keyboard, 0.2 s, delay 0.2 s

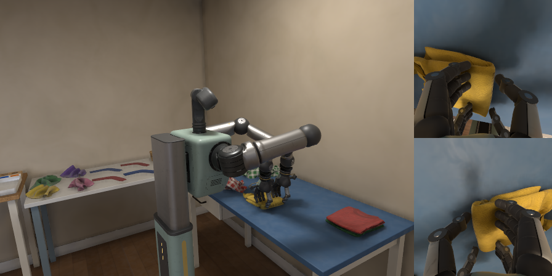R 285 675 1409, -1 98 18, -40 -17 90, 44, tips 0 -32 145, 23 30 147, 0 30 147, -23 30 147. L 390 674 1458, -12 98 12, 40 16 -90, 45, tips 0 32 145, 23 -31 147, 0 -31 147, -23 -30 147. Base. Camera 1559, -1 21 98, 100 5 0

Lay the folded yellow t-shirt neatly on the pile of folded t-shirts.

R> f7 L> f7 x1
